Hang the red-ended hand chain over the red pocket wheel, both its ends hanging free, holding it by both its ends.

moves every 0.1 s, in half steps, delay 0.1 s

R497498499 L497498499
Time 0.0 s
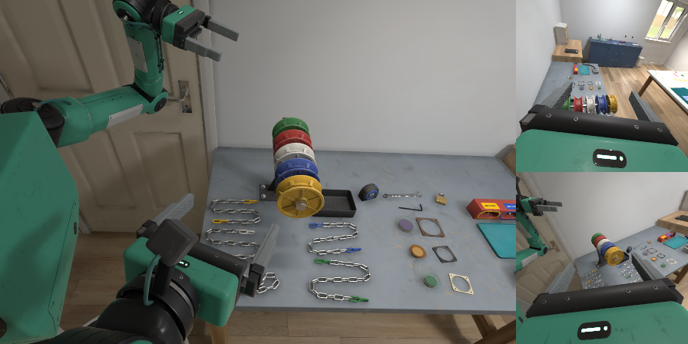C543 R497574311535526590593502463110e493634209 L489558415594527477476500403110e416623470

B500498503
B500494509
B500488518
B500481527
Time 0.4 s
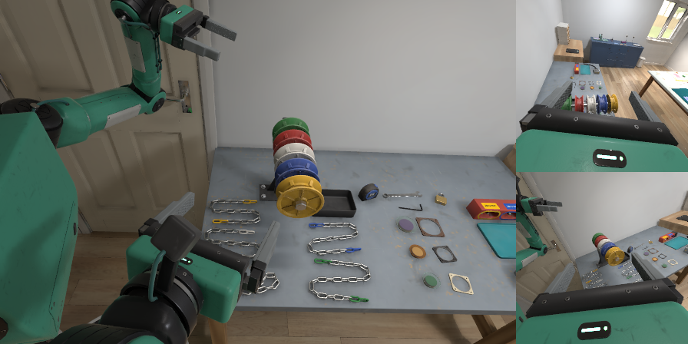C543 R498574313533526591594502466110e497634210 L487558416594527480479500402110e412622468

B500475536
B501470544
B501465551
B502460559
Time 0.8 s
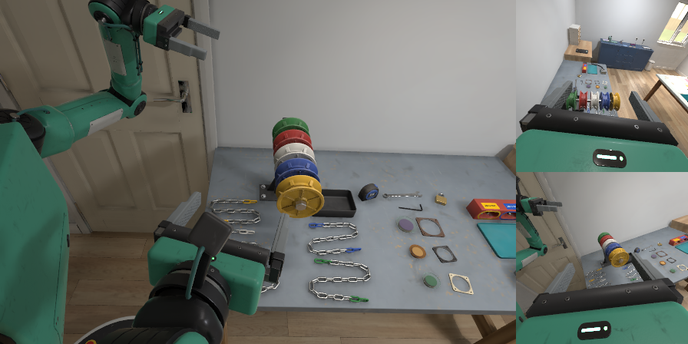C543 R501574315520526594598502478110e514634213 L477558416596527492492500400110e395622458

B502456565
B502452570
B502450574
B503447578
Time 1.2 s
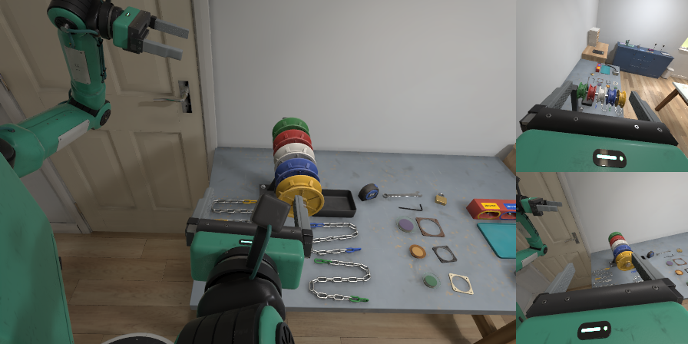C543 R505574320500526597600502500110e539634224 L460558414596527513513500401110e372623439

B503446579
B503446580
B503446579
B503446579
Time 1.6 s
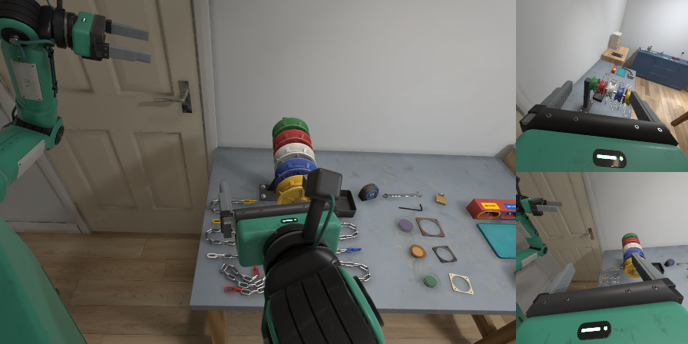C543 R509574328476526594597502524110e565634242 L442558407590527535537500407110e350623410

B503448577
B503450573
B503454568
B502458563
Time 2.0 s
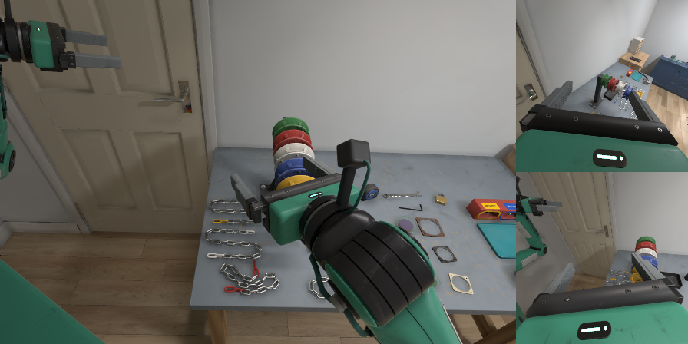C543 R511574335456526586589502545110e585634265 L428558398579527555557500418110e338623380

B501461557
B501466550
B501472542
B500477534
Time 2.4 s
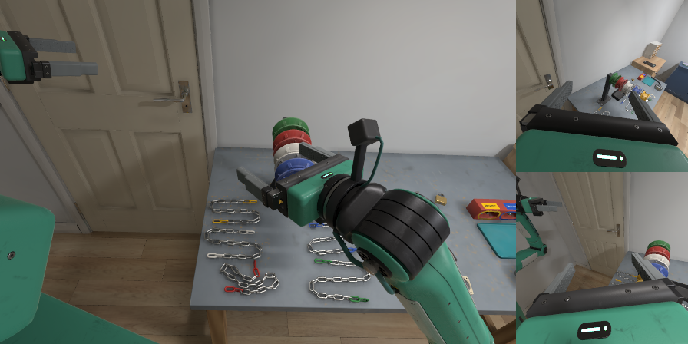C543 R511574340443526578581502559110e595634283 L419558389570527567569500428110e333622357

B500482526
B500488517
B500495508
hold
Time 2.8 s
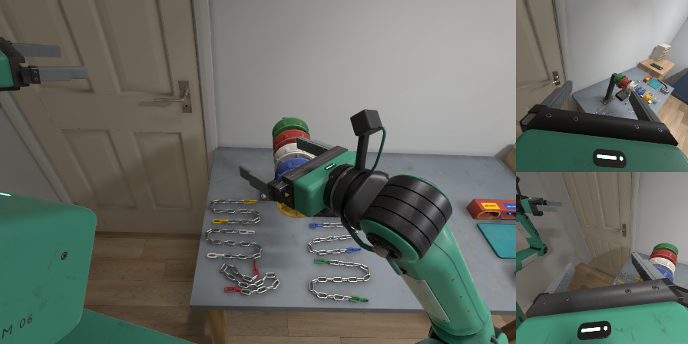C543 R511574342439526574577502563110e598634290 L417558386566527570573500432110e332622349

hold
hold
hold
hold
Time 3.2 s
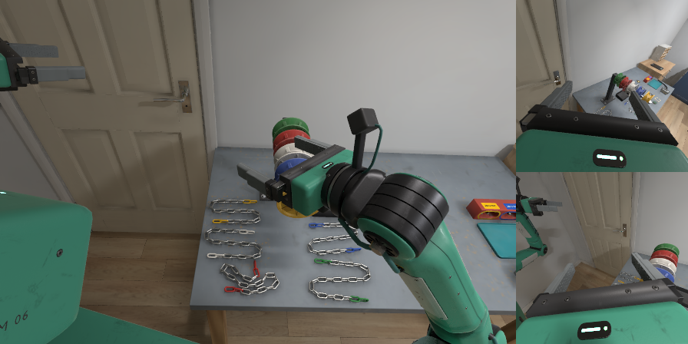C543 R510574343439526574577502563110e598634290 L416558386566527570573500432110e332622349

R499506509497502499496 L509512495499502503496
R494516525495502498488 L515530495498504505488
R491526541492504494500 L525548493496508508500
R491536552489506493489 L533562490495510510489
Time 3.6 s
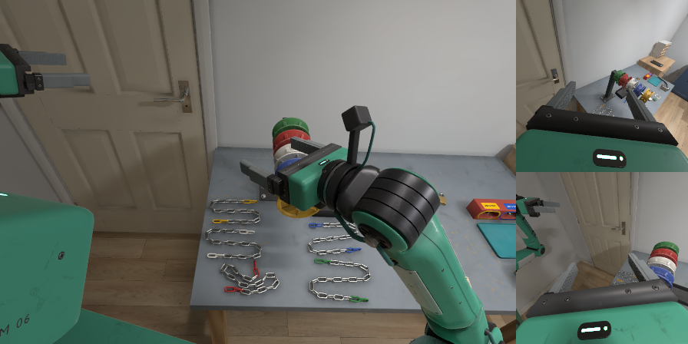C543 R509578348441531574579502562098e596634292 L419564385567530568571501429098e332625348

R489544564488508491500 L540576488492512513500
R487552571487508492488 L546588486490514514488
R485556571484508491500 L547594488490516514500
R486558567484508491490 L548594485492516513490e515546488
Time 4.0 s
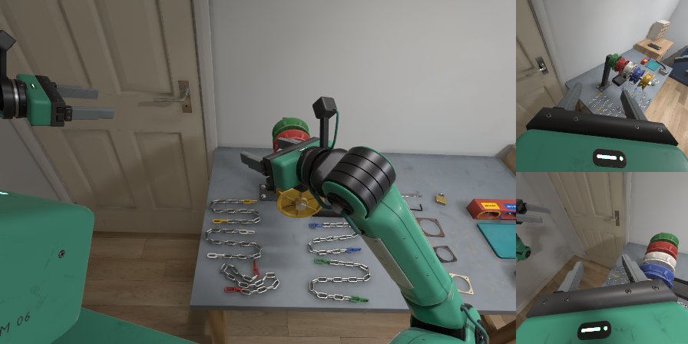C543 R506590364447542573582504557075e591636298 L429584383570542558563504422075e333633345

R486560556486508490500 L547594483492514513500e517544489
R485566541486508490492 L545592482492514513492e517540488
R485572524487508492500 L544594480492514513500e516540486
R486578509489508493493 L542594481492514513493
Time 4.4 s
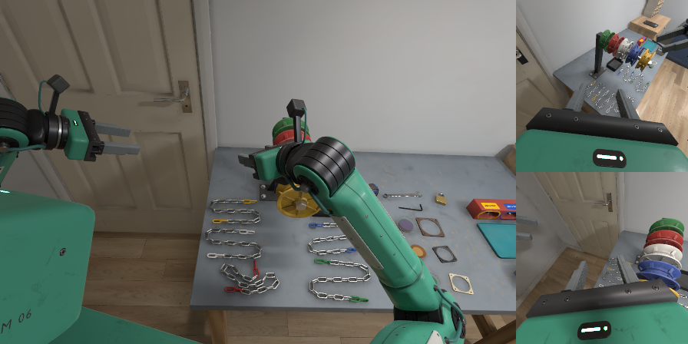C543 R503605374454554571585504552057e587639302 L439605380571552548554505416057e337643342

R485582493489508493500 L539592479494512513500
R484586480489506493494 L539592478493510511494
R485590471489506493500 L539594478493510511500
R485592465489506493494 L539594478493510511494
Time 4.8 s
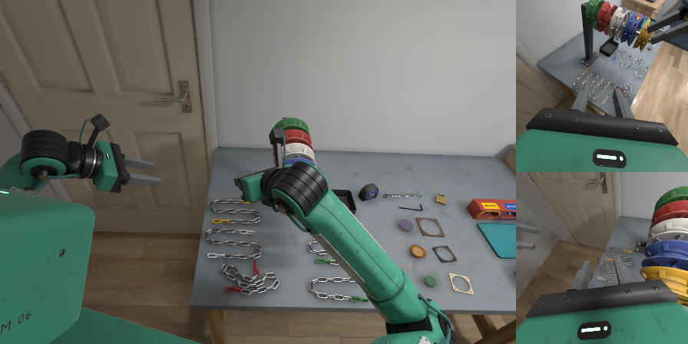C543 R499625371461562568588504547044e585647297 L448627376569561539546505411044e339651338

R486594462489506493500 L538594476495510510500
R488596460491504493494 L536594476495510510494
R492596460492504494500 L536594476495510510500
R495598463490506495496 L537594474493510511496
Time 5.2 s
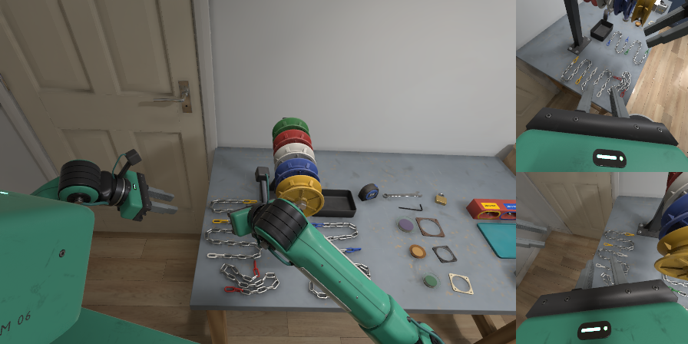C543 R497646363467568565590503543032e584656288 L456648371567568531538505408032e343659333

R500598470489506493500 L537594474493510509500
R506596476492504494500 L535592475494510508500
R513598483492504494500 L537594472494510508500
R519596489492504494500 L536592470494508508500
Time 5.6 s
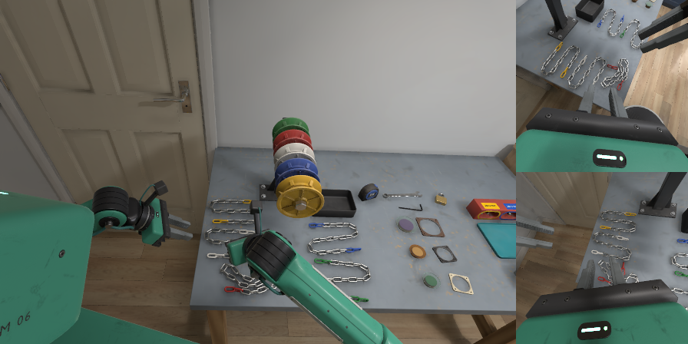C543 R498669358472574561592502540028e584663276 L465670365564574523530503405028e348667328

R524594496492504494500 L536590470496508508500
R530596502492504494500 L536590470496508508500
R534594505492504496500 L536588470496508508500
R534592507492504496500 L535588468496508508500
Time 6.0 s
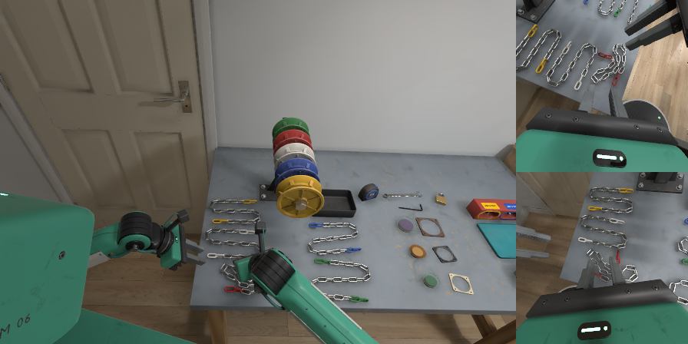C543 R504690358476579556593501537028e585665266 L473691359560578516524502403028e355674324

R532580506494504496500 L530578472496506508500
R527568505494504496500 L525566476496504506500
R520552503 L519550482498504505500
R513536502497502499500 L513534489
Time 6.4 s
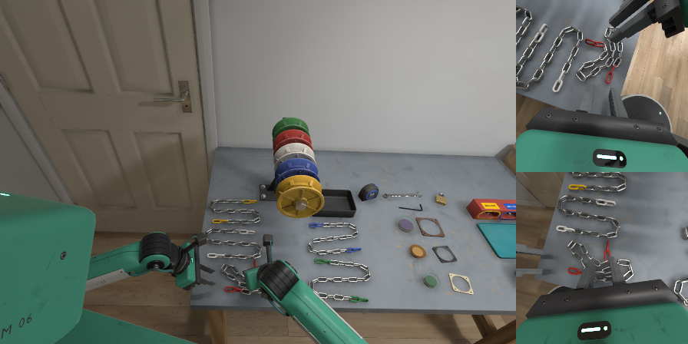C543 R510706359480582553594500535028e585667262 L479706354556582512520500402028e360678321

R507518502 L507516491
hold
hold
hold
hold
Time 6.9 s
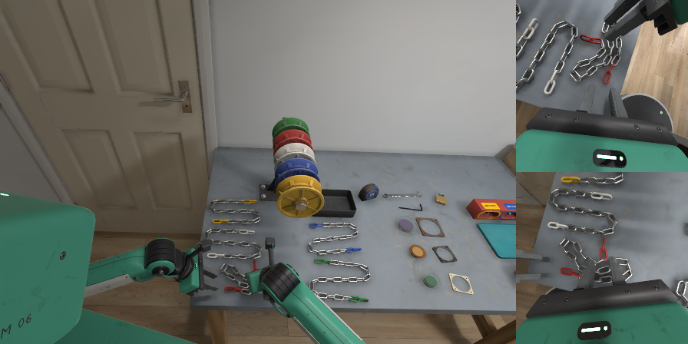C543 R511709359480582553594500534028e585667261 L480709353556582512520500402028e361679320

hold
hold
R497496497 L497496499
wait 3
R497504514e495500517 L511504496498502501500
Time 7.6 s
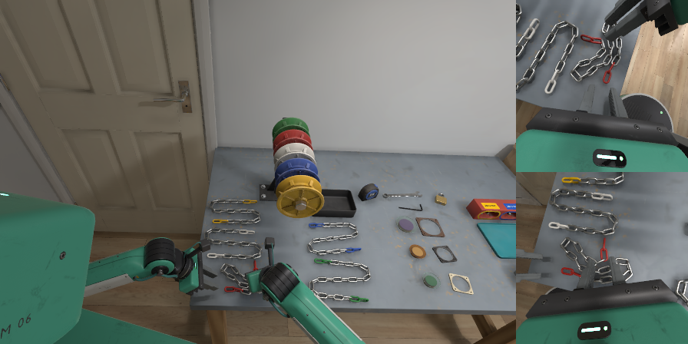C543 R511709359480582553594500534028e585667261 L480708353556582512520500402028e361679320

R492510531e487504530 L524510496
R490512542 L533512497
R486514545 L536512493
R487514541499500498500 L531512493
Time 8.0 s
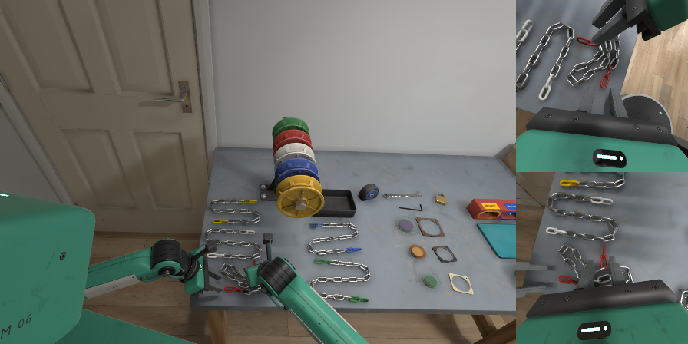C543 R509711366480583553594500534028e581669268 L485711352556582510519499402028e367681320

R489516529 L524514496
R493518517 L514518497
R498522505 L504524499
R500522500 L499522498
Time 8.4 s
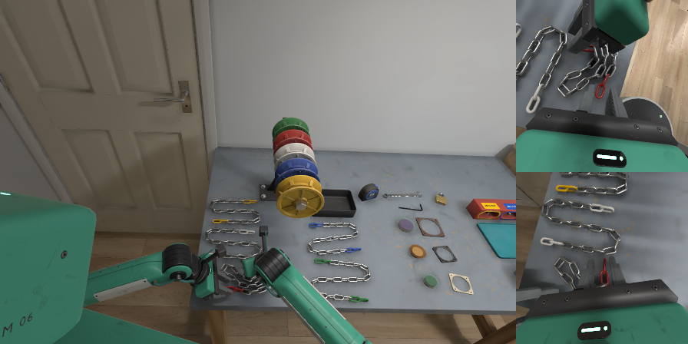C543 R508716372481583552594500534028e578670272 L490715352556582510519500402028e371683319

R499520498 L500518500
R499510498 L500512500
hold
hold
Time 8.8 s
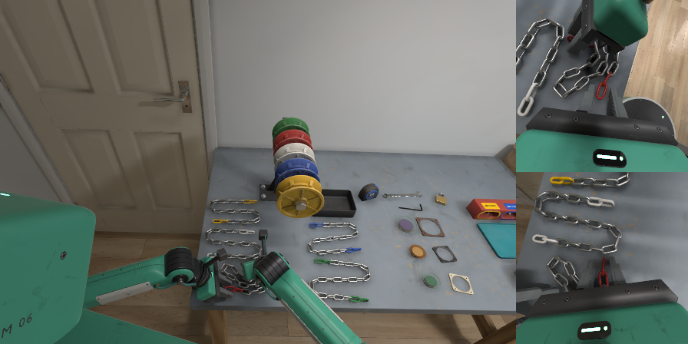C543 R508719372481583552594500534028e577671271 L490719352556582510519500402028e371683319

hold
R499498498500500500472 L497498499500500500472
hold
hold
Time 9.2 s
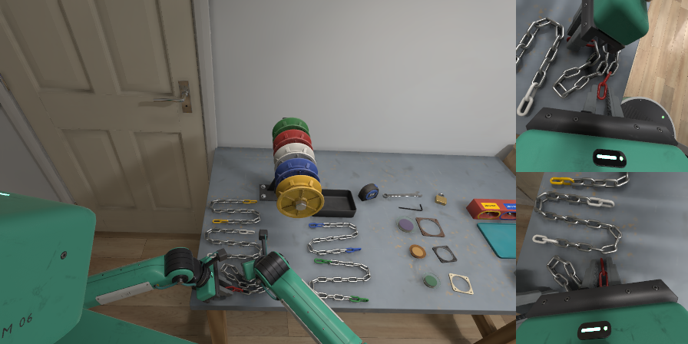C543 R508719372481583552594500534017e577671271 L490719352556582510519499402017e371683319

hold
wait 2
R492486501 L489486500
R484472504500498500500 L475472502
R476456504500496500500 L463458505
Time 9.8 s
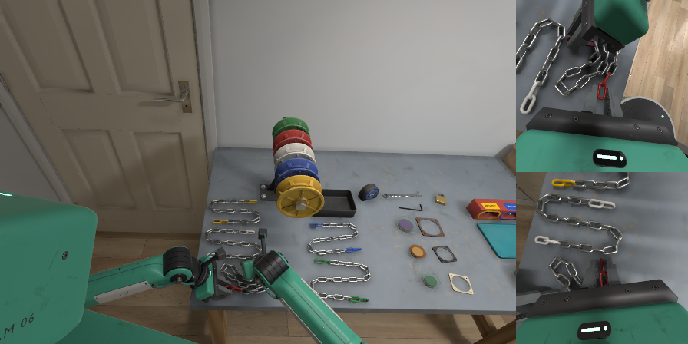C543 R506716373481583552594500535017e577671272 L488716352556582510519500402017e368682319

R470446506500494500500 L453448506500498500500
R464436507500492500500 L445436507500496500500
R458424507499490498500 L439426507500496500500
R455418505499490498500 L437422508501496502500
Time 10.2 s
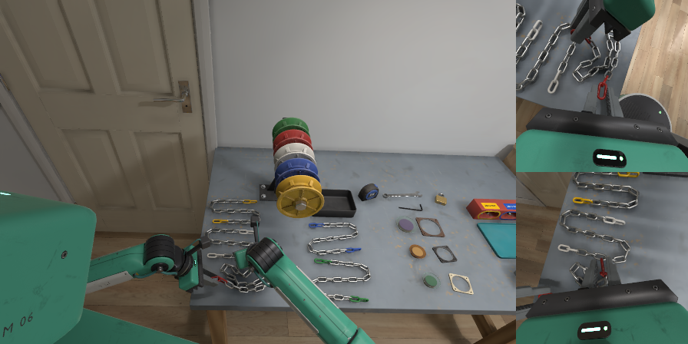C543 R499703375478583551592500540017e575669280 L476702354556582512521500402017e358677322

R458416507500488500500 L437420508499496503500
R459414504498488501500 L441416506499494503500
R461414503497488499500 L441414506500494500500
R463414503499486498500 L441414508500494500500
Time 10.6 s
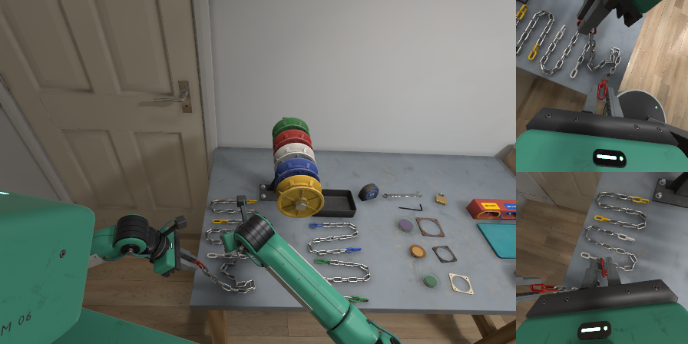C543 R490684377474584548588500548017e572665292 L462684356554583514526500403017e348669326

R465414504500486500500 L444416509499494503500e469464520
R470410506498486501500 L447412513499494503500
R479412507498488501500 L450412514500494500500
R490410512500490500500 L454410519500492500500
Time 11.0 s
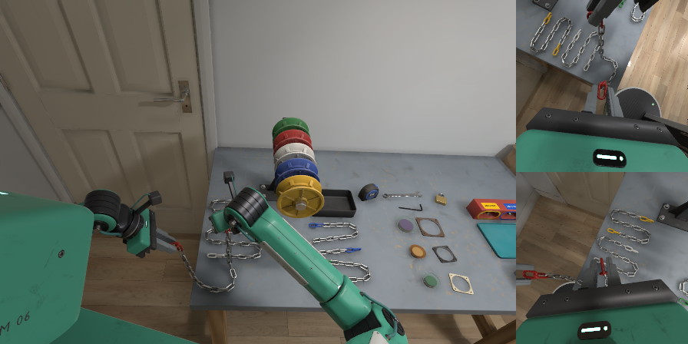C543 R483665379469584545582500557017e569657305 L450665360553583517530500405017e340659330

R498408513500492500500 L458408524500492500500
R511406519502494499500 L461408529502492499500
R525408523503496501500 L467410533502490499500
R537408525 L471410538502490499500
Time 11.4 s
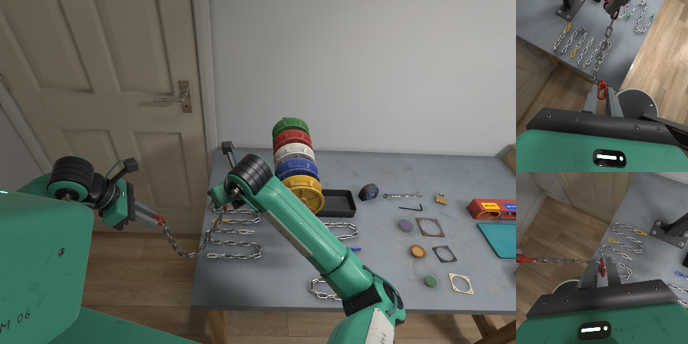C543 R485645384467584544580500561017e569647314 L441645366552583521537500407017e337649337

R544410527503498501500 L476410540501490497500
R548412527 L479414542501490497500
R553414530503500501500 L482416545501488497500
R554416532503502503500 L484418544501490497500
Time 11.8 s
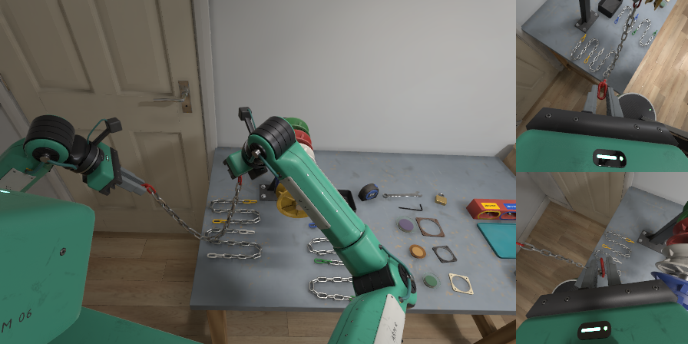C543 R496626390466583545579500561017e573635318 L436626376552582525544499410017e338640346

R556416531 L484418544503490497500
R558418530503500501500 L488420545503490497500e510450535
R560420532505502502500 L491422546503490497500e505438532
R562424531 L495426546504490499500
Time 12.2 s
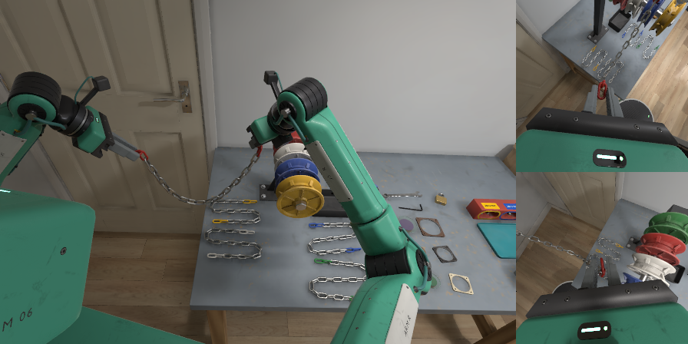C543 R508608398465581547580500560017e576624321 L433608387552580530551500414017e340628353

R565426532503502501500e506456511 L499428545502492499500e515446531
R570428534503502501500 L506434547501494497500e512440528
R570434534503500501500 L511438549503494497500
R574440535505500502500 L520444550
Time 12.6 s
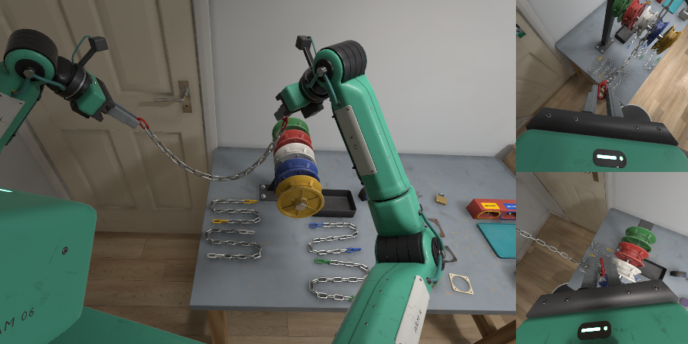C543 R524593406464580548580500560017e578613322 L435594398551579533555500417017e344616360

R579444537 L529450551502498499500
R584450540503502501500 L537456550501498497500
R584454538503502501500 L542460551503498497500
R585458535504502501500 L547464549
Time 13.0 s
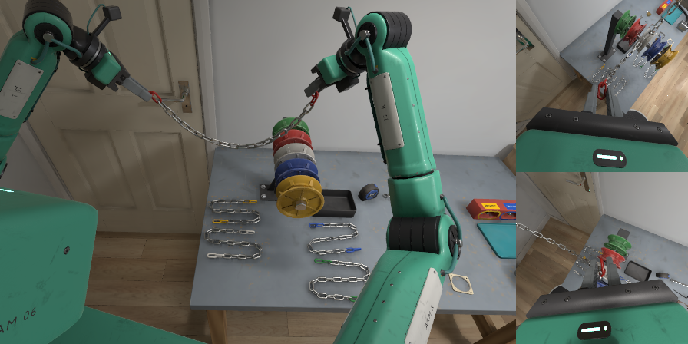C543 R542582415463579549580500560017e580603323 L442585410552579534556499417017e355609367

R589464536504500501500 L555468546
R594476532503500501500 L566476542
R596488529 L576484539
R594500524502502499500 L582494534
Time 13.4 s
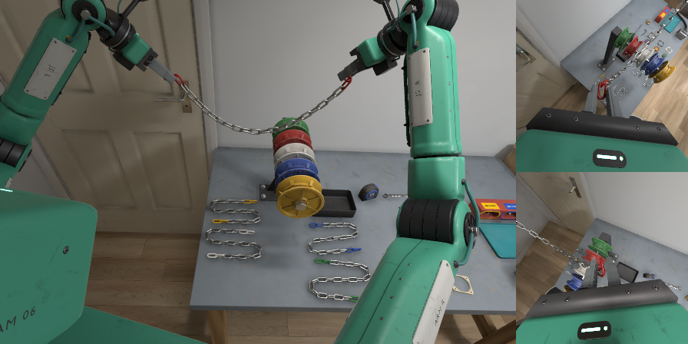C543 R563577423462578550580501560017e580593322 L457580420552579534556499417017e370603373

R590508519 L584500527
R578510515 L577502519
R564508511 L564502513
R545506507 L546502509
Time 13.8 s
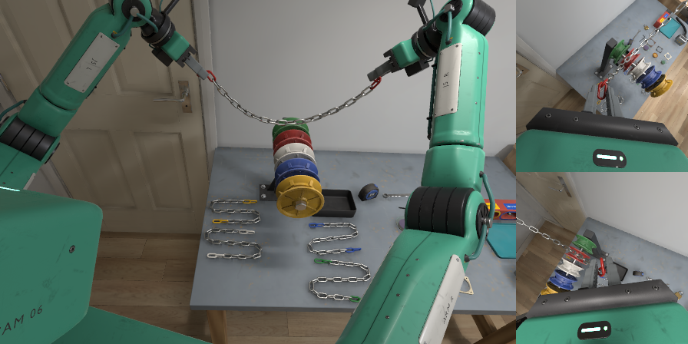C543 R581580427462577551580500559017e580587322 L474580425551579535556500417017e383599376

R531502504 L530500506
R513500500 L515498501
hold
hold
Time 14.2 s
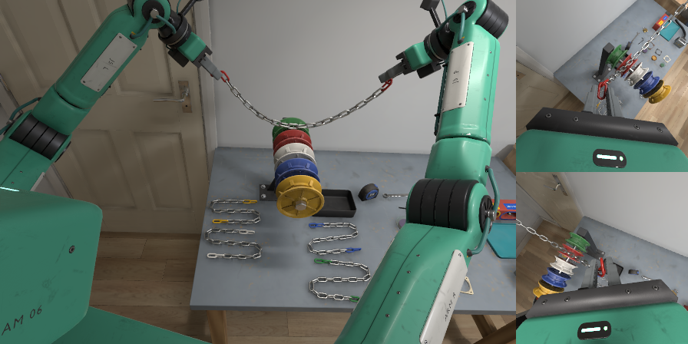C543 R585581428463578551581500559017e580584322 L479581426552578535556500417017e387598376

L495498498
hold
hold
hold
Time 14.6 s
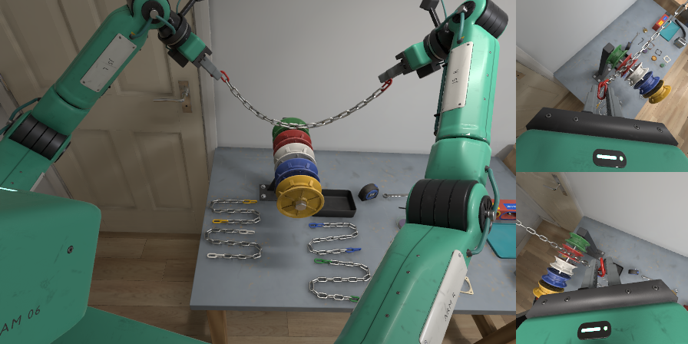C543 R585581428463578551581500559017e580584322 L479581426552578535556500417017e387599376

R496496495 L494498496
hold
hold
hold
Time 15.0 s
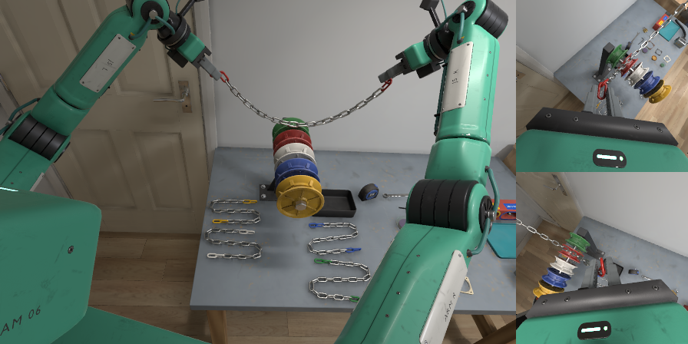C543 R585581428463578551581500559017e580584322 L479581426552578535556500417017e387599376

hold
hold
hold
R496496495
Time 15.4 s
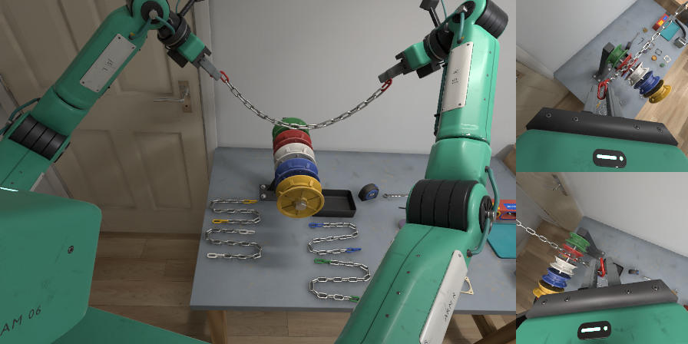C543 R585581428463578551581500559017e580584322 L479581426552578535556500417017e387599376

hold
hold
hold
hold
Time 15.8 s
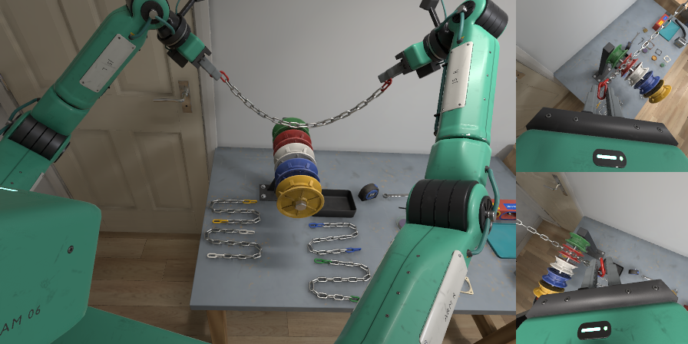C543 R585581428463578551581500559017e580584322 L479581426552578535556500417017e387599376

hold
hold
hold
hold
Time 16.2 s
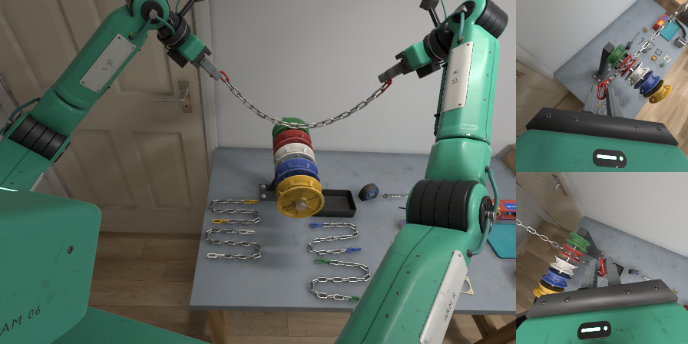C543 R585581428463578551581500559017e580584322 L479581426552578535556500417017e387599376

hold
hold
hold
hold
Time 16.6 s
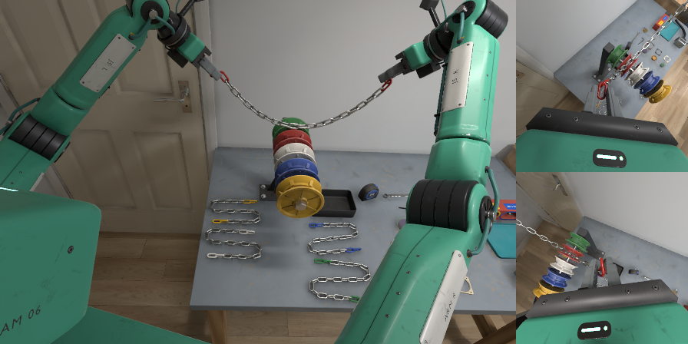C543 R585581428463578551581500559017e580584322 L479581426552578535556500417017e387599376

hold
hold
hold
hold
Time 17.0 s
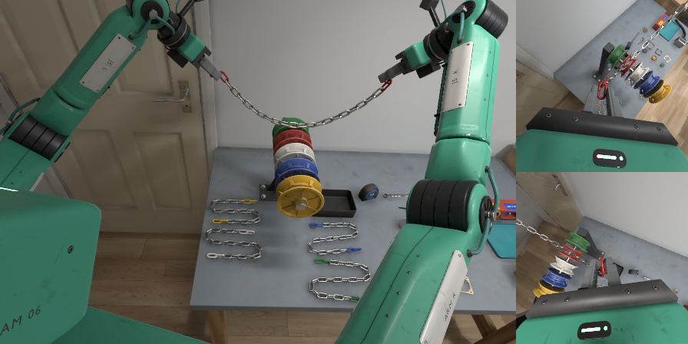C543 R585581428463578551581500559017e580584322 L479581426552578535556500417017e387599376

hold
hold
hold
hold
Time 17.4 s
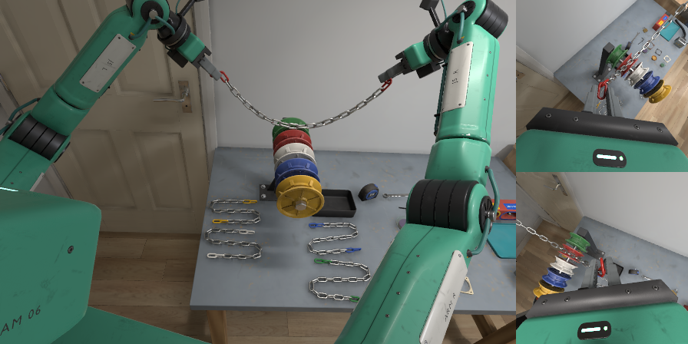C543 R585581428463578551581500559017e580584322 L479581426552578535556500417017e387599376

hold
hold
hold
hold
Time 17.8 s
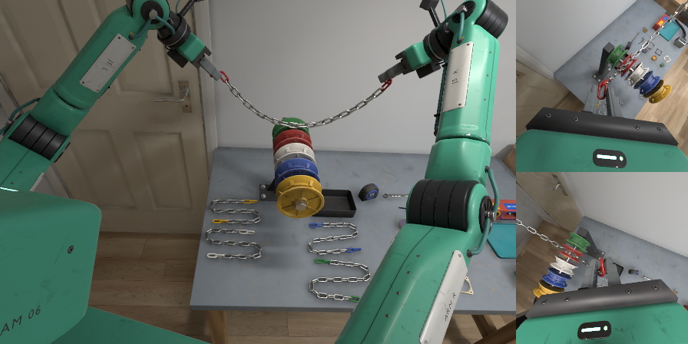C543 R585581428463578551581500559017e580584322 L479581426552578535556500417017e387599376

hold
hold
hold
hold
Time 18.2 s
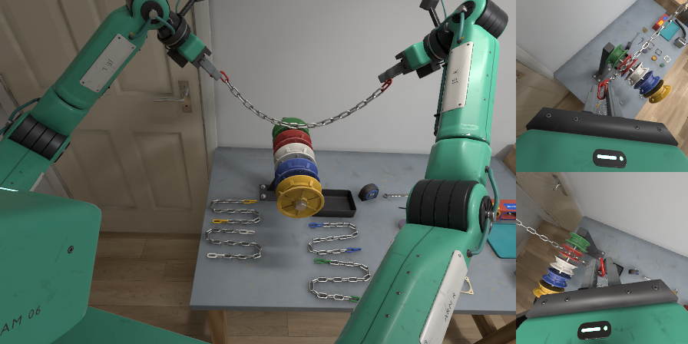C543 R585581428463578551581500559017e580584322 L479581426552578535556500417017e387599376

hold
hold
hold
hold
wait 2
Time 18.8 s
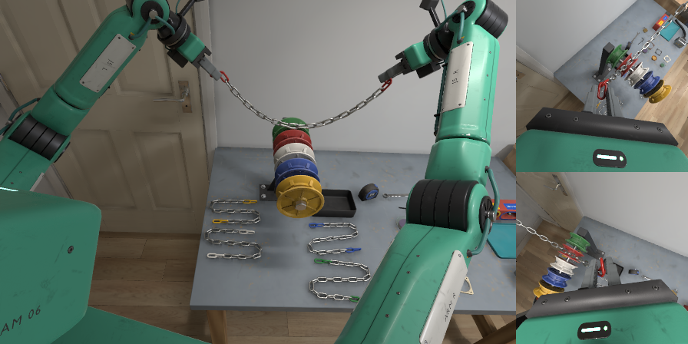C543 R585581428463578551581500559017e580584322 L479581426552578535556500417017e387599376

R496514489 L495512491502498499500
R494532483503500501500e514544497 L491528486
R497542486503498501500e511550496 L491540486
R499544492501498502500 L494548489499500498500e487542494
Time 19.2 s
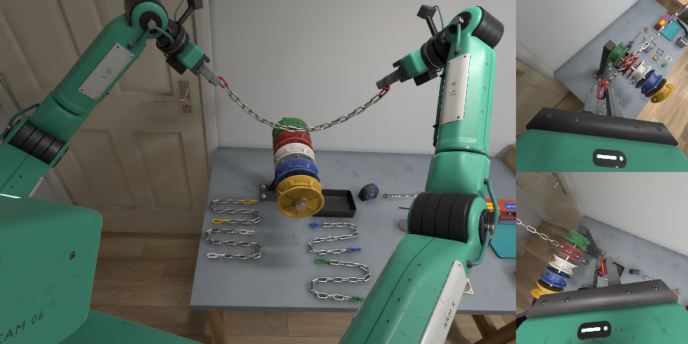C543 R585587426462577552580499560017e583593320 L478587425551578536557500418017e384604375

R497548492501496502500 L491554493
R498560494 L492566494
R499562496500496500500 L492568496501502497500
R499566496503496501500 L492572496
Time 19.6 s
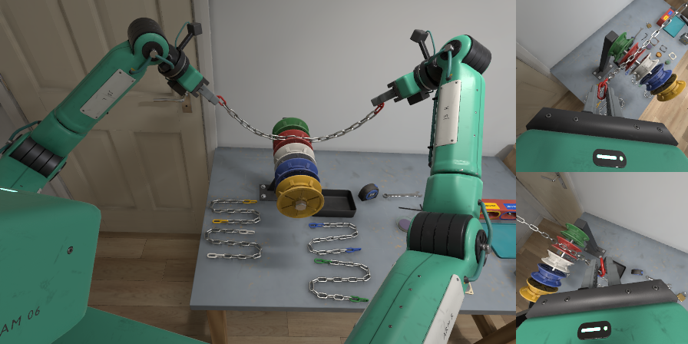C543 R585600425460576551579500562017e585602318 L477601424553577536557500418017e379614373

R499566496503496501500 L492572496
R499566498501496502500 L494572496502500499500
R499566498501496502500 L494572496
R497564497502494499500 L495574498501500497500
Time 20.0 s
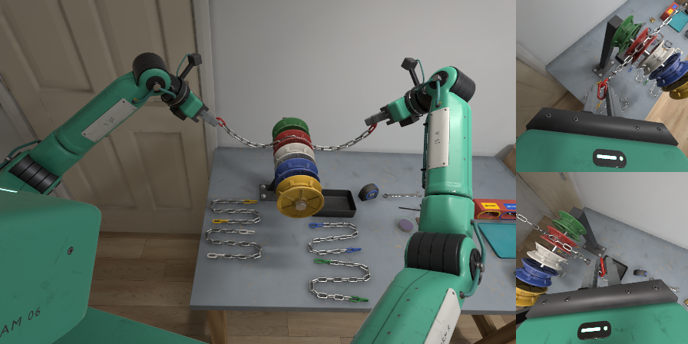C543 R585616425458575550577500564017e587612314 L476618424553576537556500417017e374624370

R497564497502494499500 L497574499
R495566498503494501500 L499574498501502497500
R493570498501494502500 L505578496501502497500
R489574498501492502500e484538502 L509584497501500497500e502552476
